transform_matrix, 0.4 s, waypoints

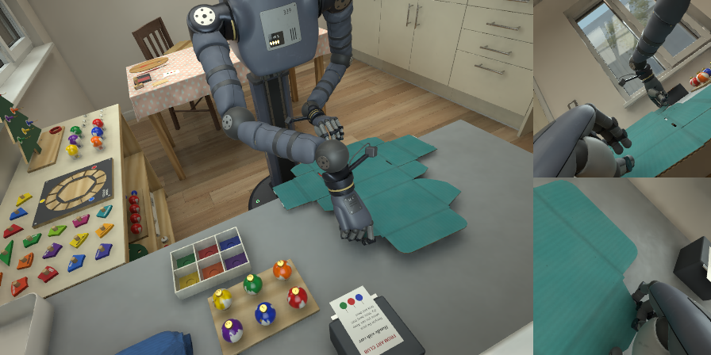R 666 -94 779, -24 -2 -97, 97 9 -24, 33, tips 15 14 109, 15 80 110, 6 44 74, -10 40 66, -21 39 60. L 329 38 786, 82 -9 -57, -57 7 -82, 8, tips 15 -35 125, 21 -58 125, 4 -57 126, -13 -58 122, -28 -60 110. Base. Camera 1078 -374 1410, -74 17 -65, 36 92 -17
right matrix: -0.094 0.966 -0.241 0.666 0.996 0.092 -0.021 -0.094 0.002 -0.242 -0.970 0.779; gripper: 0.033; thumb: 0.015 0.014 0.109; index: 0.015 0.080 0.110; middle: 0.006 0.044 0.074; ring: -0.010 0.040 0.066; little: -0.021 0.039 0.060
left matrix: -0.115 -0.567 0.815 0.329 -0.993 0.067 -0.094 0.038 -0.001 -0.821 -0.571 0.786; gripper: 0.008; thumb: 0.015 -0.035 0.125; index: 0.021 -0.058 0.125; middle: 0.004 -0.057 0.126; ring: -0.013 -0.058 0.122; little: -0.028 -0.060 0.110
base: 0.000 0.000 0.000

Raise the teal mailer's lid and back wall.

right matrix: -0.094 0.966 -0.240 0.666 0.996 0.092 -0.021 -0.094 0.002 -0.241 -0.971 0.779; gripper: 0.032; index: 0.015 0.079 0.110; middle: 0.006 0.043 0.074; ring: -0.010 0.040 0.067; little: -0.021 0.039 0.059
left matrix: -0.116 -0.567 0.816 0.301 -0.993 0.066 -0.095 0.009 0.000 -0.821 -0.570 0.764; gripper: 0.007; thumb: 0.014 -0.036 0.125
